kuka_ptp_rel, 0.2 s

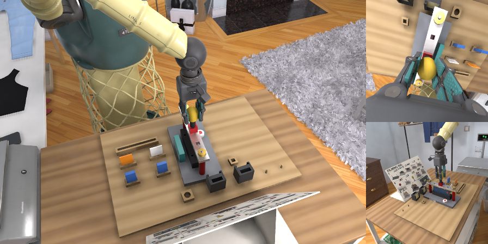R joints 135 12 37 107 -46 -49 75, 684 -7 214, -1 1 -100, -32 -95 0, 34. Torso joints 656. Base. Camera 1250 -379 894, -59 35 -73, 55 83 -4

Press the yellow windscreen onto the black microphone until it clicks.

PTP_REL {A1 -0.21, A2 -0.17, A3 -0.18, A4 -0.01, A5 -0.08, A6 0.32, A7 0.04}
GRIP(0.0)
